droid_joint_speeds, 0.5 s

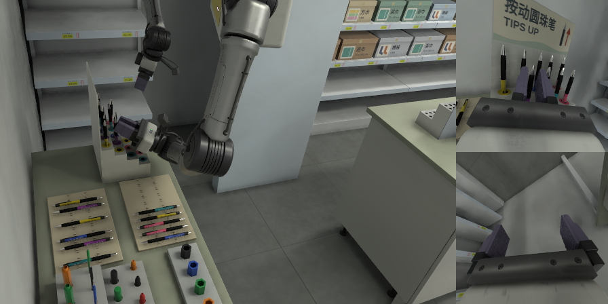R joints 64 48 -125 128 19 -71 114, 303 -220 143, 31 -4 -95, 13 99 0, 94. L joints 14 32 -86 90 -103 -86 -55, 353 127 169, 90 -11 43, -13 -99 0, 17. Torso joints 566. Base. Camera 249 1186 871, -17 -79 -59, -98 12 12

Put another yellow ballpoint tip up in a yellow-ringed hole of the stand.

[0.00, 0.00, 0.00, 0.00, 0.00, 0.00, 0.00, 0.00, -0.05, 0.03, 0.00, 0.05, -0.01, -0.04, 0.00, 0.82, 0.000, 0.000, 0.000, 0.000]
